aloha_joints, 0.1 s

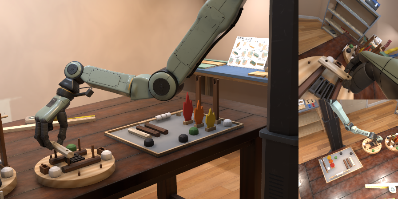R joints -24 31 70 33 -83 -61, 603 360 1016, 0 1 -100, 7 100 1, 19, tips 20 36 148, 31 75 150, 8 74 150, -14 48 73. Torso joints 832. Base. Camera -618 1059 1504, 70 -67 -25, -70 -71 -5
[-0.411, 0.535, 1.227, 0.580, -1.443, -1.065, 0.17, 0.020, 0.036, 0.148, 0.031, 0.075, 0.150, 0.008, 0.074, 0.150, -0.014, 0.048, 0.073, 0.832, 0.000, 0.000, 0.000]

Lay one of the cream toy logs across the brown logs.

[-0.411, 0.529, 1.183, 0.584, -1.400, -1.094, 0.04, 0.021, 0.060, 0.140, 0.028, 0.063, 0.146, 0.007, 0.063, 0.145, -0.014, 0.048, 0.073, 0.831, 0.000, 0.000, 0.000]
